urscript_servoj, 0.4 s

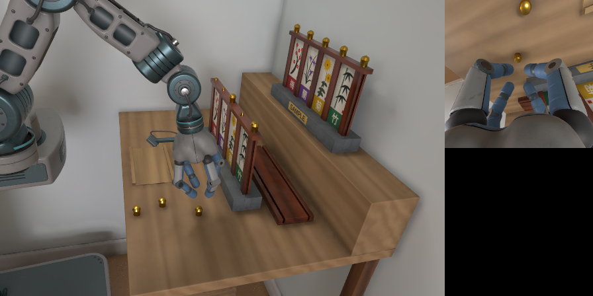R joints 81 -73 23 114 5 32 -29, 487 -246 87, 19 -9 -98, 94 32 15, 34, tips 0 -26 158, 27 0 157, 0 26 157, -27 0 158. Torso joints 586. Base. Camera 250 -878 595, 35 79 -50, 93 -36 9
servoj([1.4224, -1.2794, 0.3980, 1.9830, 0.0791, 0.5604, -0.5050])
rq_move(201)
set_thumb([0.000, -0.026, 0.158])
set_index([0.027, 0.000, 0.157])
set_middle([0.000, 0.026, 0.157])
set_ring([-0.027, 0.000, 0.158])
set_torso([0.586])
set_base([0.000, 0.000, 0.0000])

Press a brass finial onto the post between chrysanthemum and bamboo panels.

servoj([1.4154, -1.2786, 0.4762, 2.0227, 0.0881, 0.4478, -0.4349])
set_base([0.000, 0.000, -0.0003])
